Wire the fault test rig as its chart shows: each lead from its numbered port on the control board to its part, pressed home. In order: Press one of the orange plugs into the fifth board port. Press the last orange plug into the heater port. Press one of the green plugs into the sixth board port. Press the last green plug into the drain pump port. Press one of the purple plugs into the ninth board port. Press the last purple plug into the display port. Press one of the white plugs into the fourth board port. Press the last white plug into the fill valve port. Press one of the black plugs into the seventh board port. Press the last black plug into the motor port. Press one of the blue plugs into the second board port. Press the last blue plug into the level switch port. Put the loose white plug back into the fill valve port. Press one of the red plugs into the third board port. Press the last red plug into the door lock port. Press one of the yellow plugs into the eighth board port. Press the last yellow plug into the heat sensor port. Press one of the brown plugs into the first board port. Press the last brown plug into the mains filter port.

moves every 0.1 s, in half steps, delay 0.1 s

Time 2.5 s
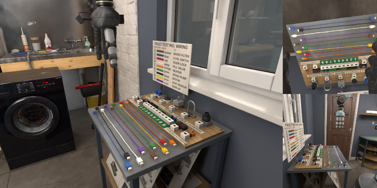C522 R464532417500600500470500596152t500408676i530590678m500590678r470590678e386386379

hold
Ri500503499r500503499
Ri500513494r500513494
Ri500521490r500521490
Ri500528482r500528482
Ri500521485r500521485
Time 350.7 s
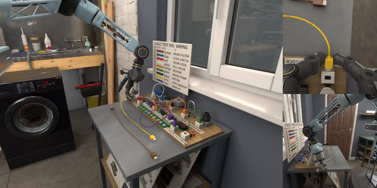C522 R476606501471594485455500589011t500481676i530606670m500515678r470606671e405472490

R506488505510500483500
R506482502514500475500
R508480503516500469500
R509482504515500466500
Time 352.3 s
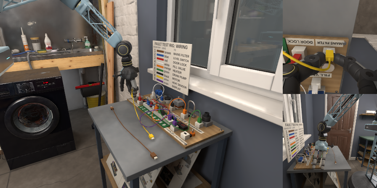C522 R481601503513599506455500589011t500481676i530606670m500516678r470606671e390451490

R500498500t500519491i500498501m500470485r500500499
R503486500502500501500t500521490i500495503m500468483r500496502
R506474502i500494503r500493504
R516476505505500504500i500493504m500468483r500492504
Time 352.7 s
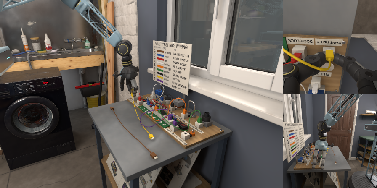C522 R481598504512599507455499589009t500482675i530603672m500515678r470603672e390450489

R523486510508500503500i500494503r500493504
R518494506i500494503r500495502
hold
hold
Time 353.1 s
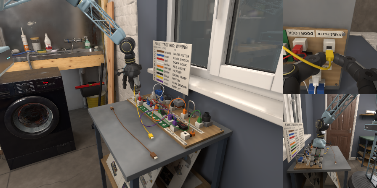C522 R484596505511599510455496589009t500482675i530596676m500515678r470596676e393449488

R500500500
hold
hold
R500500500i500499500r500499501
R501502498504500498500
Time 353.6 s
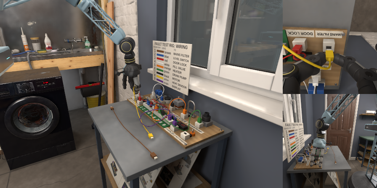C522 R484596505511599510455496589009t500482675i530596676m500515678r470595676e393449488

R498506496510500493500
R496508495512500491500
R498512493
R500514497502500497500
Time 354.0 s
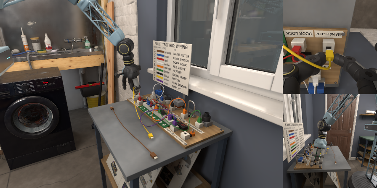C522 R484598504515598516455492589009t500482675i530595676m500515678r470595677e396445485

R499516502
R500512500
hold
hold
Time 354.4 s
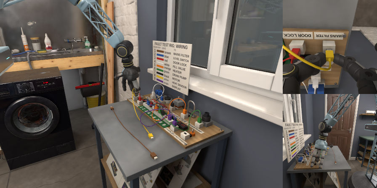C522 R484600504516597517455492589009t500482675i530595676m500515678r470595677e397446485

hold
R498510499
R500516500
R500520500
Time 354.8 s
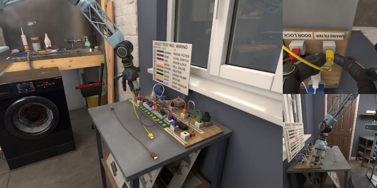C522 R484601504516597517455492589009t500482675i530595676m500515677r470595677e398446485

R498522499
hold
hold
hold
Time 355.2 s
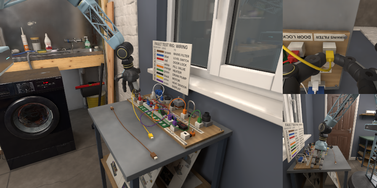C522 R484602504516597517455492589009t500483674i530595676m500515677r470595677e398447485

hold
R500506500
R500500500t500515494m500475489
R500500500t500505498m500491497
Rt500500499m500500501
Rt500500499m500501500
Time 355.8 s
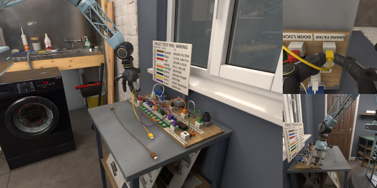C522 R484602504516597517455492589012t500481675i530595676m500516678r470595677e398447485

Rt500500499
Rt500499500m500500499
Rt500497500m500502499
Rt500494500i500510495m500507499r500510495
Rt500492501i500519489m500508500r500517491
Rt500495501i500520489m500505500r500523486
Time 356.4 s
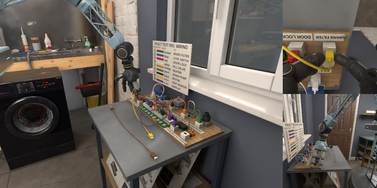C522 R484602505516597517455492589023t500476675i530602672m500522677r470602673e398447485

R500498500499500502500t500499501i500519487m500502501r500519487
R502498501491500508500t500500501i500512491
R502500501482500517500i500508493r500508493
R500500503478498523500i500505496
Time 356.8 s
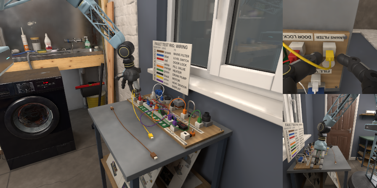C522 R484602505510599511455495589027t500474676i530621660m500524678r470621660e396452488

R503500500477494520500i500503497r500504497e506546515
R502500497484462511500e524514495
R501500498494428505500i500501499
R500498500499410502500
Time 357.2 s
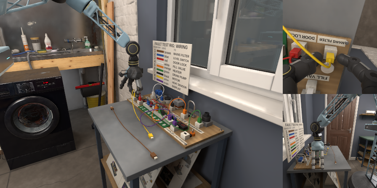C522 R484602504500600500439500580027t500474676i530624657m500524678r470625657e398457489

R500498500500408500500e531472475
R500500500500408500500
R502498501502406501500
R500500500502404501500
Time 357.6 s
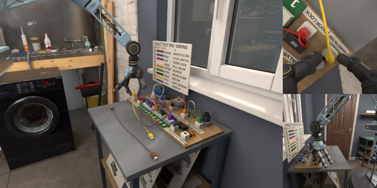C522 R484602504500600500401500515027t500474676i530625657m500524678r470625657e406450483

R498500499500404500500
R500500500500410500500e530480473
R500500500500442500500
hold
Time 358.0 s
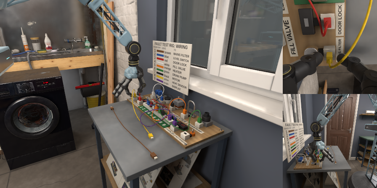C522 R484602504500600500410500456027t500474676i530625657m500524678r470625657e412447478

hold
Rt500502500m500498500
Rt500505500m500495500
Rt500505500m500495500
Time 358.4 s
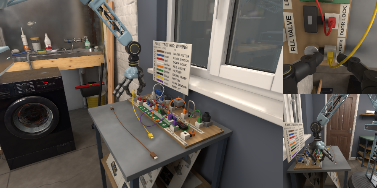C522 R484602504500600500411500455025t500475676i530625657m500523678r470625657e412447478

Rt500505500m500495500
Rt500505500m500494500
Rt500505500m500495500
Rt500505500m500494500
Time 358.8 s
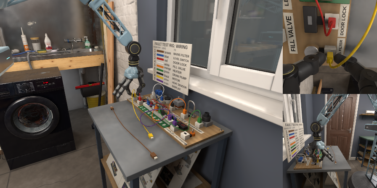C522 R484602504500600500411500455012t500481676i530625657m500516678r470625657e412447478

Rt500505500m500494500
Rt500501500m500498499
Rt500508497i500496503m500486494r500497503
Rt500516493i500493506m500475487r500493506
Rt500521489i500493506m500467482r500493506
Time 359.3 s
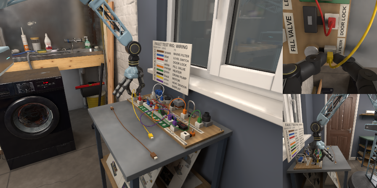C522 R484602504500600500411500455007t500483676i530623658m500514678r470624658e412447478

R500494500i500492506r500492506
R500478500t500521490i500492506m500467483r500492506
R501454498i500492506r500492506
R502428497i500492505m500467482r500492505
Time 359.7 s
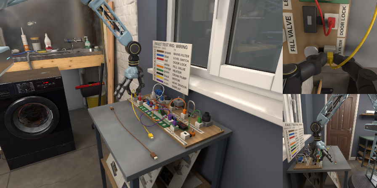C522 R484600504500600500411500455005t500485675i530614665m500513678r470614666e410444477

R503420490i500492505r500492505
R510418477499500502500i500492505r500492505e489442472
R520418463i500492505r500492505
R535440436498500503500i500492504r500493504
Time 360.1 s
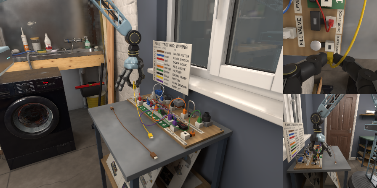C522 R486583501500600501411500455005t500485675i530605671m500513678r470605672e408432471

R548470416i500493504r500496502
R556492405
R557496400500500503500i500496502r500498500e545498466
R555498399e541506475
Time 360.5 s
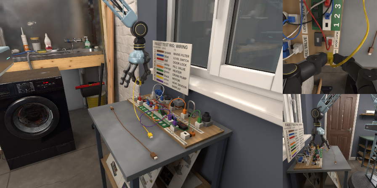C522 R496577484499600500411499455005t500485675i530597676m500513678r470599675e415428464

R556500402499500502500r500497501e543508472
R556502402r500497501e547506463
R555500399499500502500e552506457
R555500399e552506454
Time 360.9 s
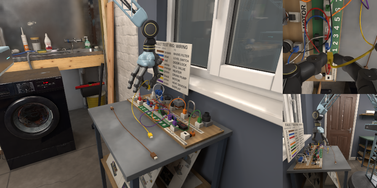C522 R507577463497600500411498455005t500485675i530595677m500513678r470596676e425430456

R556502402497500500500e552508454
R553516405e554520458
R548532416499500502500
R535562439
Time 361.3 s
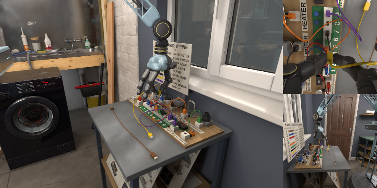C522 R519579442496600498411496455005t500485675i530595676m500513678r470595676e437434447

R523582462
R510580480
R503560490
R501532496
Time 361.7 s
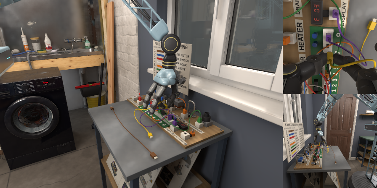C522 R523593435495600498411495455005t500485675i530595676m500513678r470595676e444443445

hold
hold
hold
hold
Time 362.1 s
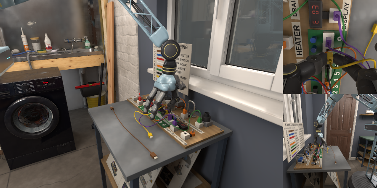C522 R523597434496600498411496455005t500485675i530595676m500513678r470595676e445445445

hold
hold
hold
R494504505502500501500
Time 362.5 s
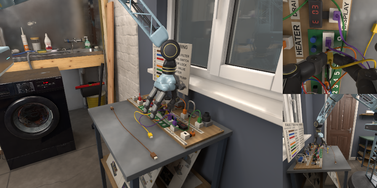C522 R523597434496600498411496455005t500485675i530595676m500513678r470595676e445445446

R487510508503500500500
R488512506
R496512502
R505508496
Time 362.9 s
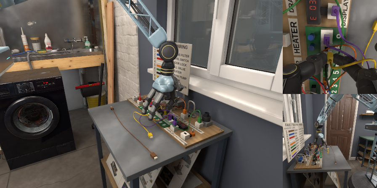C522 R521598436496600499411497455005t500485675i530595676m500513678r470595676e445446446

R510504493
R513500490
R514500491
R514502491
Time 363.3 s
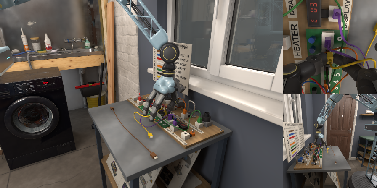C522 R523599434496600500411496455005t500485675i530595676m500513678r470595676e447447444

R512502491
R504500498
R496500505
R491500508
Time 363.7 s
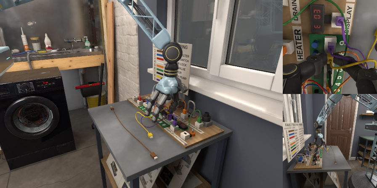C522 R525599433496600500411496455005t500485675i530595676m500513678r470595676e447447444

R491500508
hold
hold
hold
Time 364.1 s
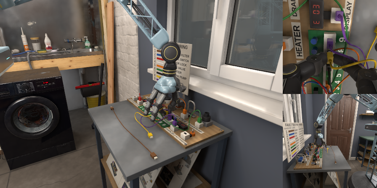C522 R524599435496600499411496455005t500485675i530595676m500513678r470595676e446447445

R496498502
R492494504
R488494506
R486496505
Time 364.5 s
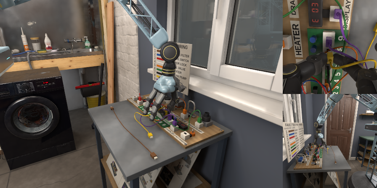C522 R522598435496600500411496455005t500485675i530595676m500513678r470595676e445446445

R490500503
R494500501
hold
hold
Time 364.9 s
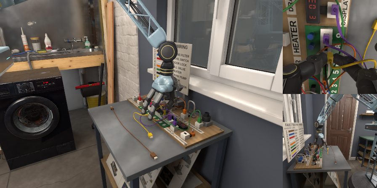C522 R521598436496600500411497455005t500485675i530595676m500513678r470595676e445445446

hold
R501506498
R501510498
R500512500502500501500
R500510500
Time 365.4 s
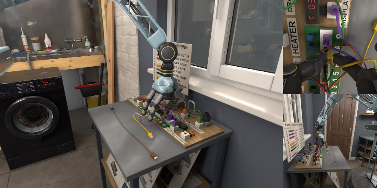C522 R521600436496600500411496455005t500485675i530595676m500513678r470595676e445446446

R500500500500500500500
hold
hold
hold
